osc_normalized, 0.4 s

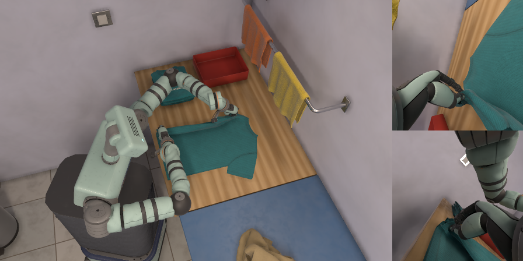R 211 317 836, -26 51 -82, -30 77 57, 0, tips 15 37 103, 18 49 105, 8 48 105. L 532 433 912, -17 34 -92, -97 -24 9, 0, tips 15 -40 102, 18 -49 106, 2 -40 102. Base. Camera 562 -625 2265, -10 57 -82, 98 18 0

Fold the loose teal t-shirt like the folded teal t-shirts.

[0.006, -0.004, 0.005, 0.000, 0.000, 0.000, 0.99, 0.000, 0.000, 0.000, 0.000, 0.000, 0.000, 0.000, 0.000, 0.000, 0.072, -0.161, -0.123, 0.132, 0.053, 0.019, 1.00, 0.000, 0.000, 0.000, -0.002, 0.007, -0.003, 0.000, 0.000, 0.000, 0.000, 0.000, 0.000]
